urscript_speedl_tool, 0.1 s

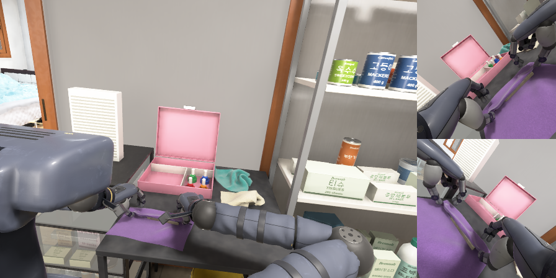R -39 509 651, -13 91 39, -28 -41 87, 27, tips 15 26 124, 24 68 125, 7 68 125, -10 40 65, -21 39 58. L -204 507 667, 18 91 37, -40 41 -82, 27, tips 15 -26 124, 24 -68 125, 6 -68 125, -10 -41 63, -21 -39 58. Base. Camera 545, 3 33 94, 100 -9 0

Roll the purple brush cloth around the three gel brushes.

speedl(in_tool([0.000, 0.000, 0.000, 0.00, 0.00, 0.00]), a=5) # right
rq_move(184) # right
set_thumb([0.000, 0.000, 0.000]) # right
set_index([0.000, 0.000, 0.000]) # right
set_middle([0.000, 0.000, 0.000]) # right
set_ring([0.000, 0.000, 0.000]) # right
set_little([0.000, 0.000, 0.000]) # right
speedl(in_tool([0.000, 0.000, 0.000, 0.00, 0.00, 0.00]), a=5) # left
rq_move(186) # left
set_thumb([0.000, 0.000, 0.000]) # left
set_index([0.000, 0.014, 0.000]) # left
set_middle([-0.003, 0.014, -0.001]) # left
set_ring([0.000, 0.000, 0.015]) # left
set_little([0.000, 0.000, 0.000]) # left
set_base([0.000, 0.000, 0.00])
